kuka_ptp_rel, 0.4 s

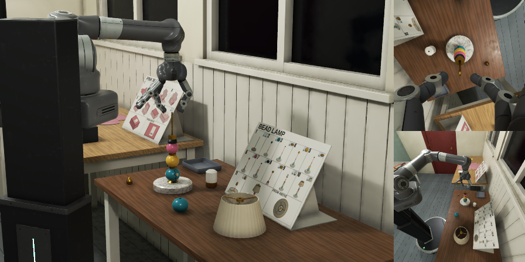R joints -45 80 -86 96 49 102 159, 637 -37 326, 0 0 -100, -47 88 0, 42, tips 0 -34 176, 30 125 157, 0 32 178, -30 124 157. Torso joints 904. Base. Camera -1378 -999 749, 90 38 -23, 39 -92 0

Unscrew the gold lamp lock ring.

PTP_REL {A1 0.29, A2 5.48, A3 2.06, A4 -0.02, A5 6.39, A6 -1.81, A7 1.11}
GRIP(41.8)
